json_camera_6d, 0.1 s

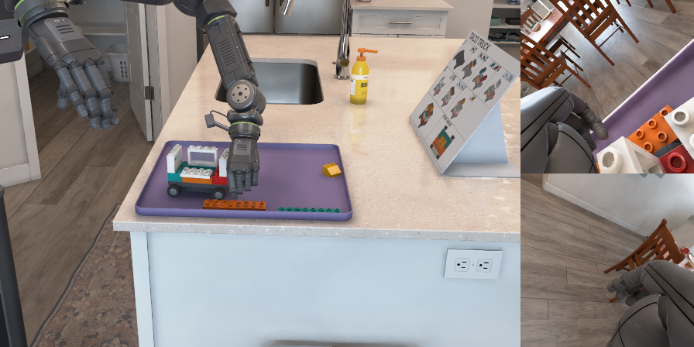R -224 -82 813, -1 92 40, 76 27 -59, 81, tips 13 -10 103, 18 89 104, 3 90 105, -11 90 102, -24 88 86. L -50 45 1301, -2 92 39, 6 -39 92, 10, tips 14 -23 91, 14 -56 92, 5 -36 62, -8 -34 56, -18 -33 50. Base. Camera 588, 1 -92 -40
{"right": {"position": [-0.224, -0.082, 0.813], "rotation": [0.645, -0.294, 0.705, 0.764, 0.265, -0.588], "gripper": 0.081, "thumb": [0.013, -0.010, 0.103], "index": [0.018, 0.089, 0.104], "middle": [0.003, 0.090, 0.105], "ring": [-0.011, 0.090, 0.102], "little": [-0.024, 0.088, 0.086]}, "left": {"position": [-0.050, 0.045, 1.301], "rotation": [-0.998, -0.038, 0.047, 0.058, -0.390, 0.919], "gripper": 0.010, "thumb": [0.014, -0.023, 0.091], "index": [0.014, -0.056, 0.092], "middle": [0.005, -0.036, 0.062], "ring": [-0.008, -0.034, 0.056], "little": [-0.018, -0.033, 0.050]}, "base": [0.000, 0.000, 0.000]}

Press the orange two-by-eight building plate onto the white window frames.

{"right": {"position": [-0.224, -0.082, 0.813], "rotation": [0.645, -0.295, 0.705, 0.764, 0.265, -0.588], "gripper": 0.081, "thumb": [0.013, -0.010, 0.103], "index": [0.018, 0.089, 0.104], "middle": [0.003, 0.090, 0.105], "ring": [-0.011, 0.090, 0.102], "little": [-0.024, 0.088, 0.086]}, "left": {"position": [-0.050, 0.049, 1.302], "rotation": [-0.998, -0.037, 0.046, 0.057, -0.389, 0.919], "gripper": 0.010, "thumb": [0.014, -0.023, 0.091], "index": [0.014, -0.056, 0.092], "middle": [0.005, -0.036, 0.062], "ring": [-0.008, -0.034, 0.056], "little": [-0.018, -0.033, 0.050]}, "base": [0.000, 0.000, 0.000]}
